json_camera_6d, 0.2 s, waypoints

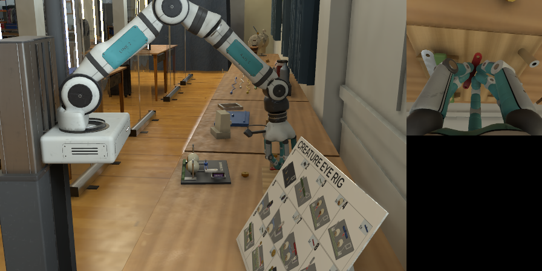R 255 94 1487, 12 95 28, 82 -25 52, 10, tips 0 -15 146, 15 -1 145, 6 8 143, -5 13 145, -14 -8 146. Base. Camera 551, 0 -96 -26
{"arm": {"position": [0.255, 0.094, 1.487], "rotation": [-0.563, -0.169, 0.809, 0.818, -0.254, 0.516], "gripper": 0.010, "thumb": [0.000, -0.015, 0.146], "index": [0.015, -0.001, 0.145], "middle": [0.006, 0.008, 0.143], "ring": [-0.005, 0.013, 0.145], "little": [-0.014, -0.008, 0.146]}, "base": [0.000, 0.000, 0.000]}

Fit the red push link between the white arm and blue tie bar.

{"arm": {"position": [0.251, 0.091, 1.488], "rotation": [-0.549, -0.171, 0.818, 0.825, -0.269, 0.498], "gripper": 0.000, "thumb": [0.000, -0.010, 0.143], "index": [0.007, -0.002, 0.141], "middle": [0.004, 0.006, 0.142], "ring": [-0.004, 0.005, 0.141], "little": [-0.006, -0.002, 0.141]}, "base": [0.000, 0.000, 0.000]}
